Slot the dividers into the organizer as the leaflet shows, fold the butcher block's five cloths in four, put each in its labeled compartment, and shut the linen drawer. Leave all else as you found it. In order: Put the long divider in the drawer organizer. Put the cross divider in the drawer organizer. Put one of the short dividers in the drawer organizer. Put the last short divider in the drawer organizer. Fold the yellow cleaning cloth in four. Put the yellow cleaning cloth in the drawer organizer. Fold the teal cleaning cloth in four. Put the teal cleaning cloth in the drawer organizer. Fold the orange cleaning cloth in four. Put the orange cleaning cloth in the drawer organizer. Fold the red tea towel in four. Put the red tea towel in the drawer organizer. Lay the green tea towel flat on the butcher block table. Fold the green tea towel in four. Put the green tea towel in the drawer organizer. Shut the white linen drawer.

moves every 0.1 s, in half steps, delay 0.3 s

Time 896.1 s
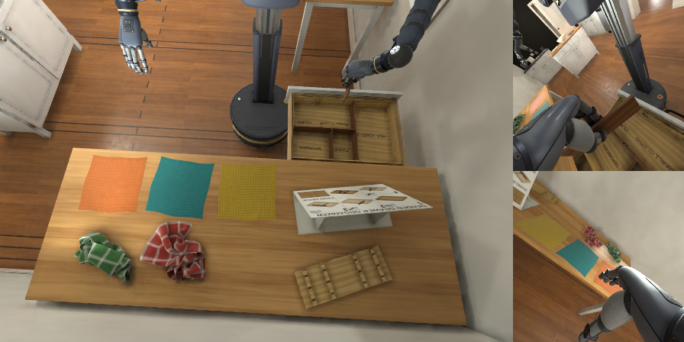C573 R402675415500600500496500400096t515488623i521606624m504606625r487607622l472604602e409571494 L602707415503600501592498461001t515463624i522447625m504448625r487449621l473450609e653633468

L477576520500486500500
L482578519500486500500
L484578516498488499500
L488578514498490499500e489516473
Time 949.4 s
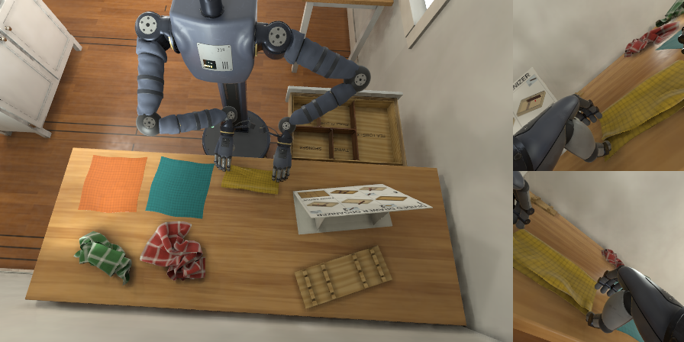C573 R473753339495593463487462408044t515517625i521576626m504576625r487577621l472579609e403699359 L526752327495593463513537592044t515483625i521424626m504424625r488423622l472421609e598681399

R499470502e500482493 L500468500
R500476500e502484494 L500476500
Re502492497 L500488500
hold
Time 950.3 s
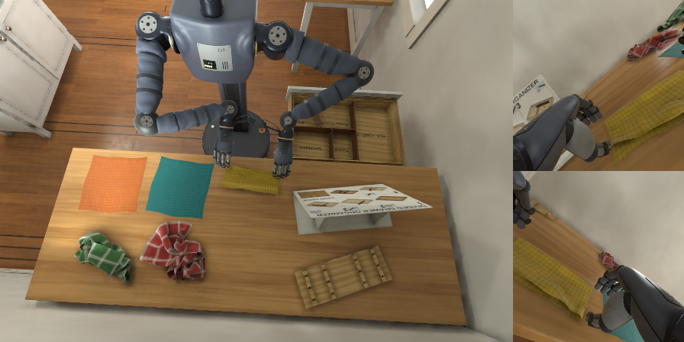C573 R473745340495593463487462408044t515517625i521576626m504576625r487577621l472579609e403695358 L526744328495593463513537592044t515483625i521424626m504424625r488423622l472421609e600678401

L497504486511500498500t500495500i500506500m500506500r500506500l500505500e493492478
L497502483511500498500t500495500i500506500m500505500r500506500e493496481
L496504485513500499500t500495500i500506500m500506500r500506500l500505500
L496504485513500499500t500495500i500506500m500506500r500506500l500505500
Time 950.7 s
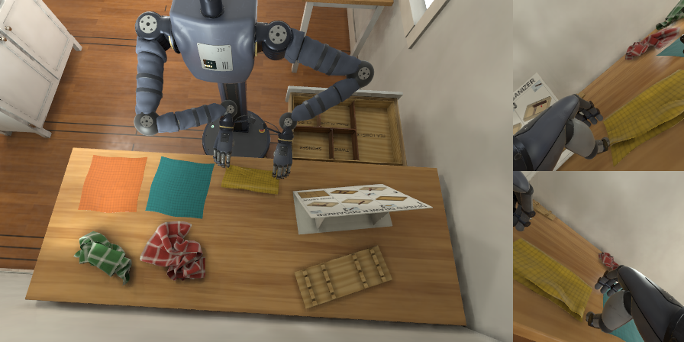C573 R473745340495593463487462408044t515517625i521576626m504576625r487577621l472579609e403695358 L526745327495594467514533593032t515476625i521430626m504429626r488429622l472425609e599678400

L497504486511500498500t500495500i500506500m500506500r500506500l500505500
L497504486511500498500t500495500i500506500m500506500r500506500l500506500
L496504485514500497500t500495500i500506500m500506500r500506500l500506500
L496504485514500497500t500495500m500505500l500506500
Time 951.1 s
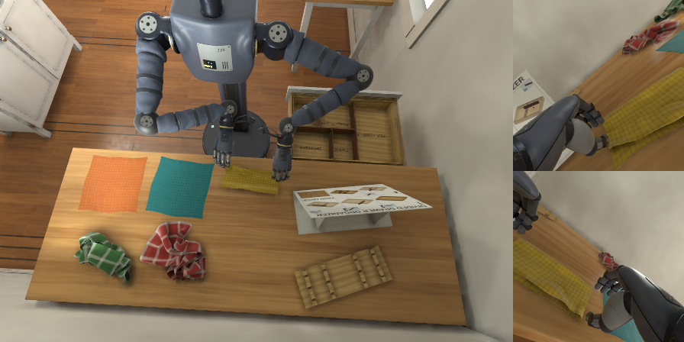C573 R473745340495593463487462408044t515517625i521576626m504576625r487577621l472579609e403695358 L525746324496597476514525596018t515471625i521438626m504437626r488436622l472432609e598677396

L496502485511500498500t500498499i500502499m500501499l500505500
L497504486511500498500t500493498i500504499m500502499
L496504485513500499500t500498500i501500500m500501500
L496504485513500499500i500499500
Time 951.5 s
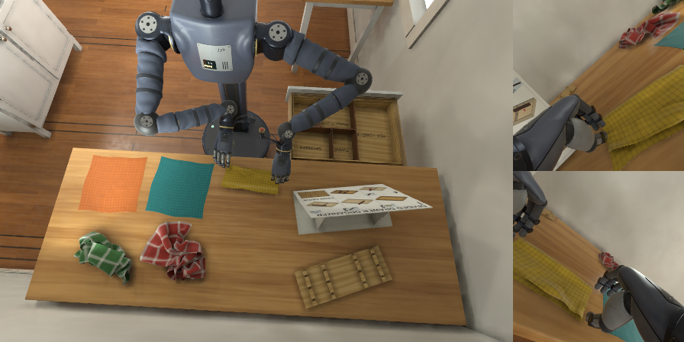C573 R473745340495593463487462408044t515517625i521576626m504576625r487577621l472579609e403695358 L524747321498599486514514598005t515464625i521444626m504443625r488443622l472440610e595677390

L496504485513500499500
L497504483511500498500i500499500
L497506483511500498500
L496508485511500498500
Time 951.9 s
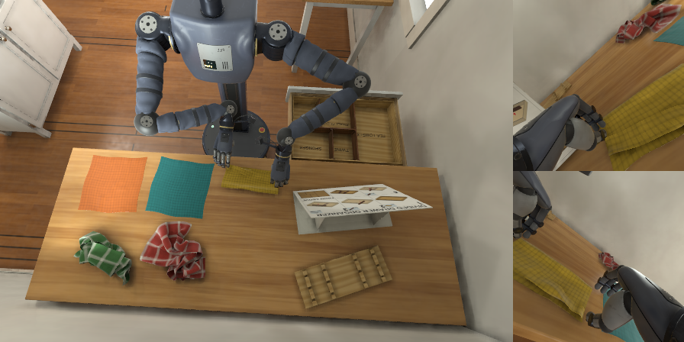C573 R473745340495593463487462408044t515517625i521576626m504576625r487577621l472579609e403695358 L524748318499600494514506599002t515462624i521445625m504444625r488443622l472441609e594676387

L496512488508500498500
L496520488506500499500
L498526489506500499500
L498528492
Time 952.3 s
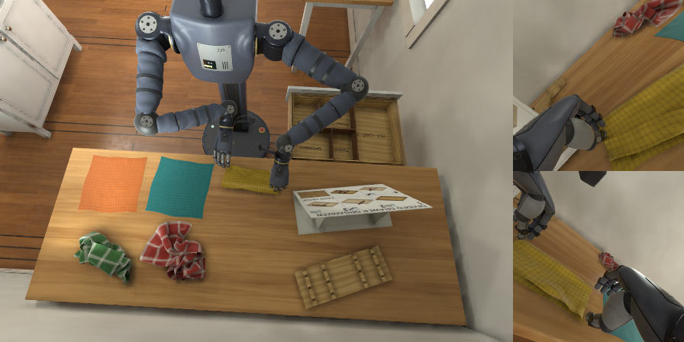C573 R473745340495593463487462408044t515517625i521576626m504576625r487577621l472579609e403695358 L523750315500600502514498599003t515462625i521444625m504444625r488443622l472441609e591676382

L499524494
L498520496
L498516499
L500512500
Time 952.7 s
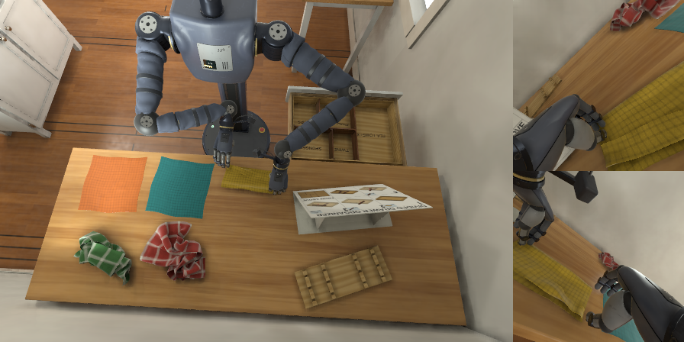C573 R473745340495593463487462408044t515517625i521576626m504576625r487577621l472579609e403695358 L522755313501600506514494599003t515462625i521444625m504444625r488443622l472441609e588677379

L500510500
L500508500
hold
hold
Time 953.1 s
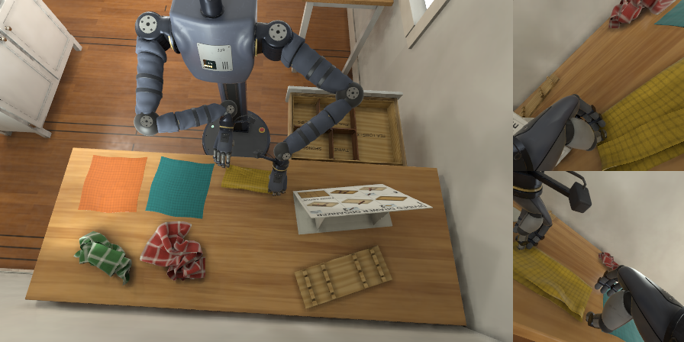C573 R473745340495593463487462408044t515517625i521576626m504576625r487577621l472579609e403695358 L522758313501600505514494599003t515462625i521444625m504444625r488443622l472441609e587679378

hold
L499502502
hold
L500502500
hold
Lm500499500
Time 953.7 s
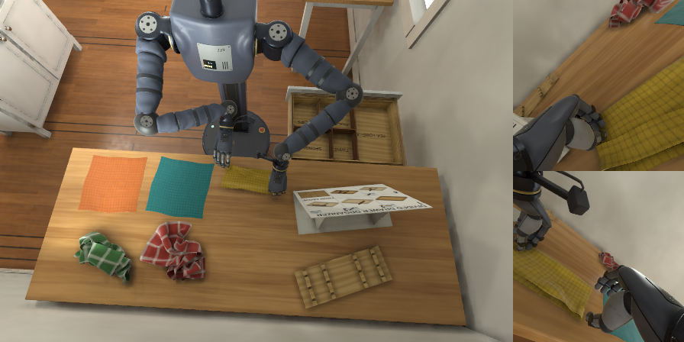C573 R473745340495593463487462408044t515517625i521576626m504576625r487577621l472579609e403695358 L522759313501600505514495599003t515462625i521444625m504445625r488443622l472441609e587680378

hold
Lt500504499
Lt500507500
Lt499511501
Lt497514502
Lt497514501
Lt497514501
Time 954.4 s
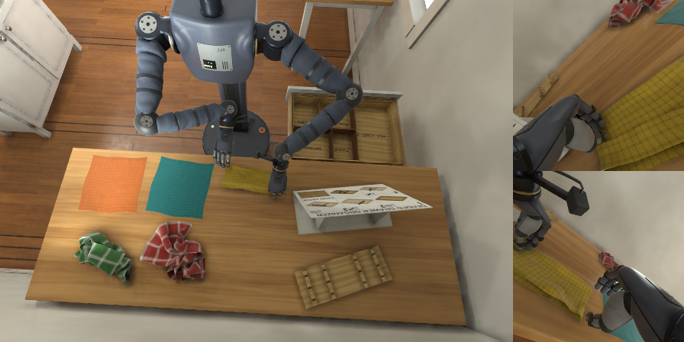C573 R473745340495593463487462408044t515517625i521576626m504576625r487577621l472579609e403695358 L522759313501600505514495599006t515465624i521444625m504444625r488443622l472441609e587680378

Lt497515500
Lt498515499
Lt498515498
Lt498514498
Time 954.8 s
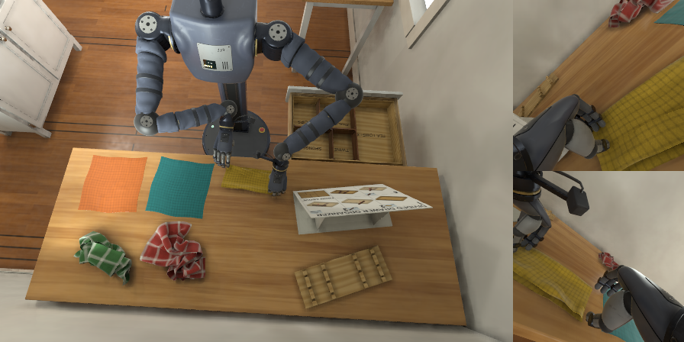C573 R473745340495593463487462408044t515517625i521576626m504576625r487577621l472579609e403695358 L522759313501600505514495599024t512484626i521444625m504444625r488443622l472441609e587680378

Lt498512498
Lt498509498
Lt499508498
Lt499507498
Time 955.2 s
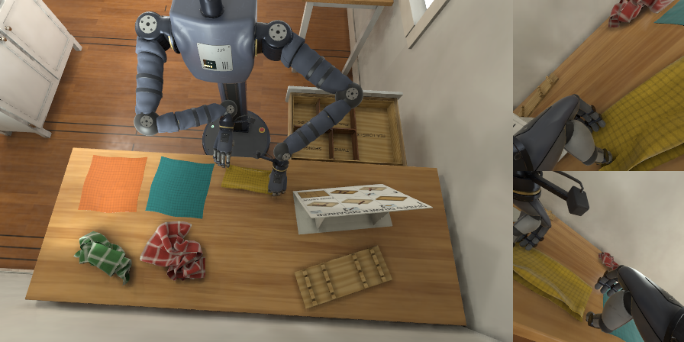C573 R473745340495593463487462408044t515517625i521576626m504576625r487577621l472579609e403695358 L522759313501600505514495599042t509502624i521444625m504444625r488443622l472441609e587680378

Lt499507498
Lt499507498
Lt499507497
Lt499507497
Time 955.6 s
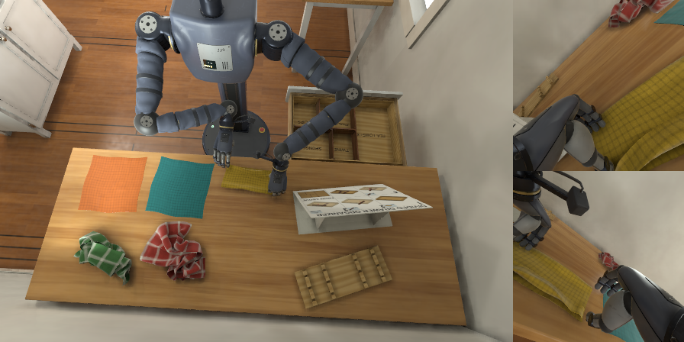C573 R473745340495593463487462408044t515517625i521576626m504576625r487577621l472579609e403695358 L522759313501600505514495599051t508511622i521444625m504444625r488443622l472441609e587680378

Lt499507496
Lt500504498
hold
Lt500499501
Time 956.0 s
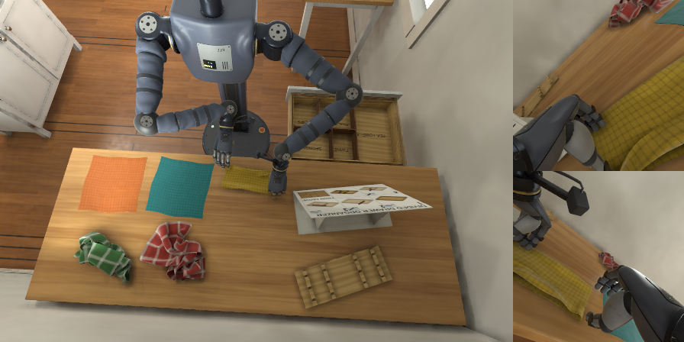C573 R473745340495593463487462408044t515517625i521576626m504576625r487577621l472579609e403695358 L522759313501600505514495599060t507519619i521444625m504444625r488443622l472441609e587680378

hold
Lt500500501
Lt500502498
Lt500505497
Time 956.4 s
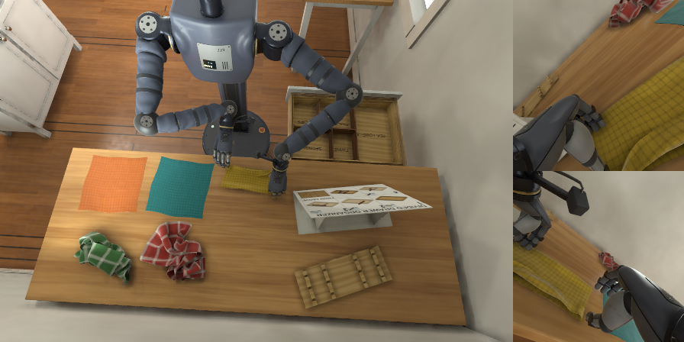C573 R473745340495593463487462408044t515517625i521576626m504576625r487577621l472579609e403695358 L522759313501600505514495599064t506523617i521444625m504444625r488443622l472441609e587680378

Lt499505497
Lt499500500
Lt500497501
hold
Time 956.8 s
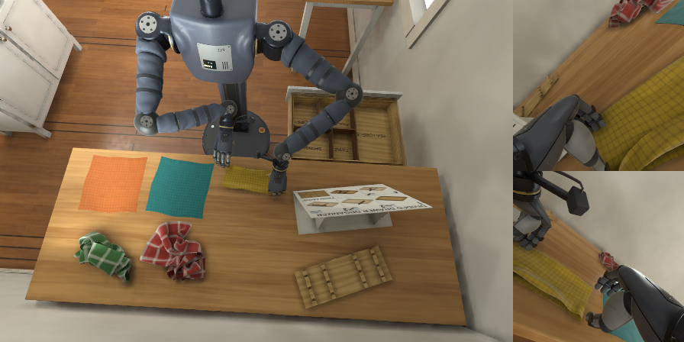C573 R473745340495593463487462408044t515517625i521576626m504576625r487577621l472579609e403695358 L522759313501600505514495599063t506522617i521444625m504444625r488443622l472441609e587680378

Lt501499501
Lt500498501
Rt500504500i500496500m500497500r500497500l500496500 Lt500499501
R502500497503498499500t500505500i500494500m500495500r500495500l500494500 Lt500501500
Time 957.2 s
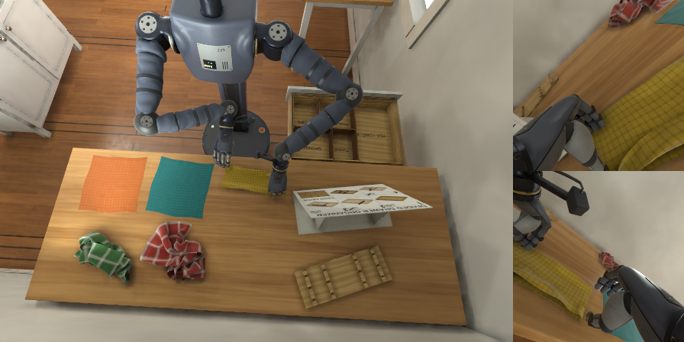C573 R473745340495593463487462408044t515517625i521576626m504576625r487577621l472579609e403695358 L522759313501600505514495599062t506522618i521444625m504444625r488443622l472441609e587680378

R504500493504496501500t500505500m500495500l500494500
R504500491507494500500t500505500i500494500m500495500r500495500l500494500 Lt500502499
R505502489509492501500t500504500i500494500m500495500r500495500l500495500 Lt500504498
R508502488509492501500t500505500i500494500m500495500l500495500
R509502487510490499500t500505500i500494500m500495500r500496500l500495500 Lt500501499
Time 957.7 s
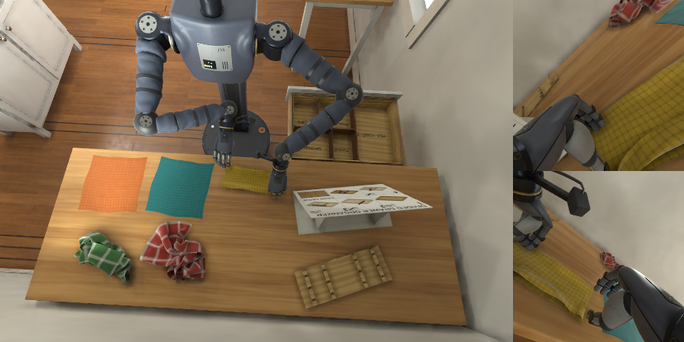C573 R473745339495593464488464407035t515521625i521571626m504572625r487573621l472573609e402695358 L522759313501600505514495599062t506522618i521444625m504444625r488443622l472441609e587680378

R510502485510490499500t500505500i500494500m500495500r500496500l500495500 Lt500501499
R509504487512490501500t500505500i500494500m500495500r500496500l500495500
R509502487512490501500t500505500i500494500m500495500r500496500l500495500 Lt500498501
R509502487510490499500t500505500i500495500m500495500r500496500l500495500 Lt500497502
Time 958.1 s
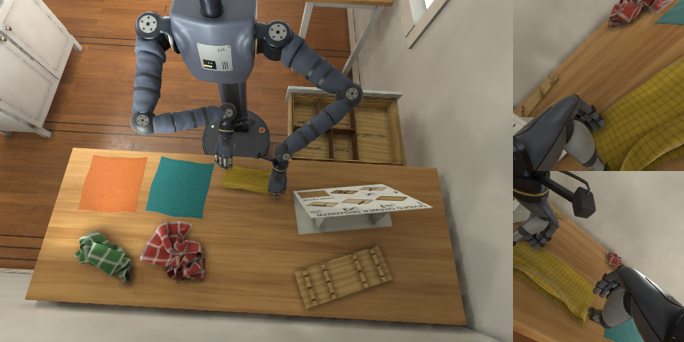C573 R475746337497596471494470405023t515527625i521564626m504566625r487568621l472567609e400693357 L522759313501600505514495599065t506525617i521444625m504444625r488443622l472441609e587680378

R509502487510490499500t500505500m500495500r500496500
R509502487512490501500m500498500r500495500 Lt500499500
R509502487511490502500t500505499i500497499m500499500r500495500 Lt500502499
R509502487509490501500t500502500i500500499m500498500r500498500e498486496
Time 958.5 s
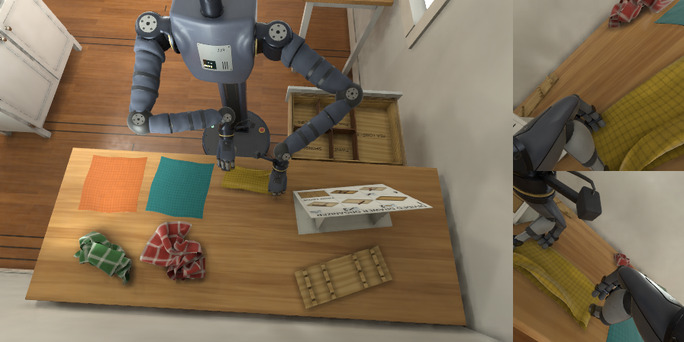C573 R477747334498598478502478402011t515533625i521557626m504560625r487562621l472561609e398691357 L522759313501600505514495599064t506523617i521444625m504444625r488443622l472441609e587680378

R509502487510490499500i500501500r500498500 Lt500500501
R507502486510490499500 Lt500501500
R507502486512492501500
R510502485512492501500 Lt499505497
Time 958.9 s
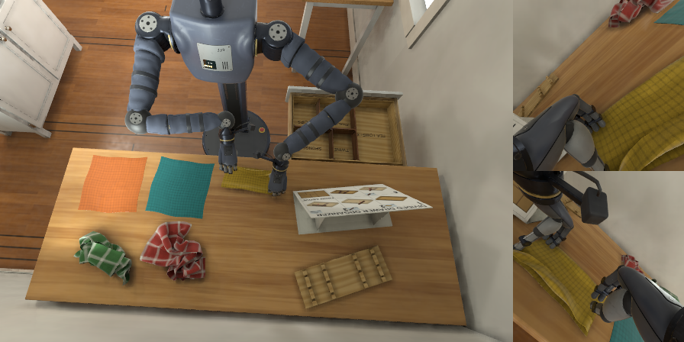C573 R479747332499599486509486401003t515538624i521554625m504557625r487557621l472559609e397689357 L522759313501600505514495599064t506524617i521444625m504444625r488443622l472441609e587680378

R512502486510490499500 Lt499504498
R509502487510490499500 Lt499504498
R507504486510490499500 Lt500501500
R509506487509492501500 Lt500502499
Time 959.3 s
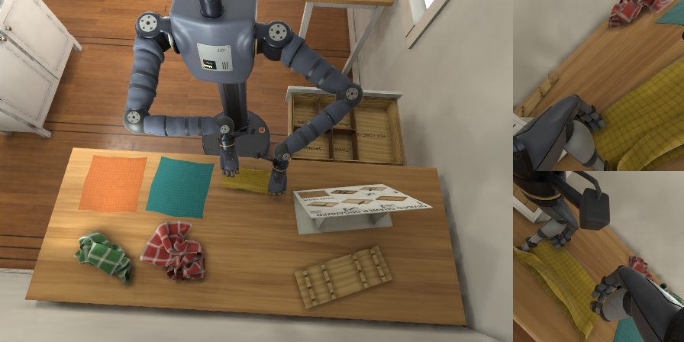C573 R481748329499600495516495401003t515537625i521556626m504556625r487556621l472559609e397688356 L522759313501600505514495599063t506523618i521444625m504444625r488443622l472441609e587680378

R510510485509492501500 Lt500504498
R511514483507494500500
R510524485
R509530487e513510502
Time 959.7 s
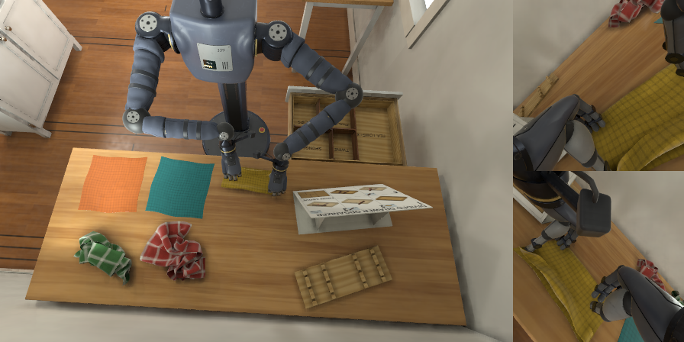C573 R483749326499600501523502403003t515537625i521556626m504556625r487556621l472559609e397687356 L522759313501600505514495599061t506521619i521444625m504444625r488443622l472441609e587680378

R506530492500498500500
R503528495
R502522497
R501516498
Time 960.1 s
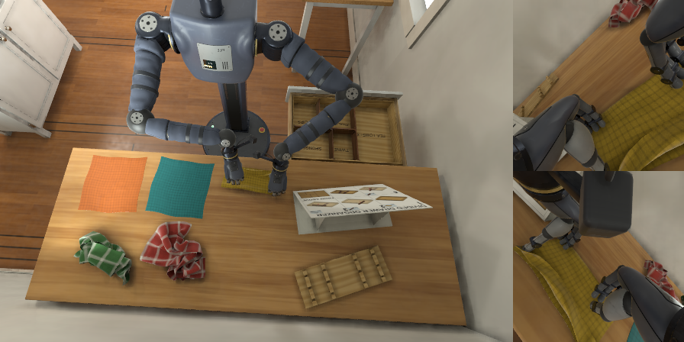C573 R485753323499600505525505403003t515537625i521556626m504556625r487556621l472559609e400689356 L522759313501600505514495599065t506524617i521444625m504444625r488443622l472441609e587680378

R500512500
R502510501
R500506500
hold
